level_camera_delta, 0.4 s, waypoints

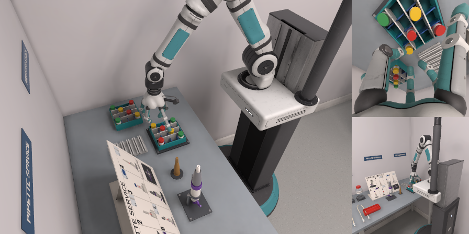R -102 828 825, -7 100 -2, -91 -7 -40, 39, tips 0 -28 147, 106 -34 135, 16 22 147, -16 22 146, -112 -36 130. Base. Camera 947, 0 71 71, 100 0 0

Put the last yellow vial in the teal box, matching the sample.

R524419476491500534511t500495500i506498494m503505500r497505500l501500500 B500500500
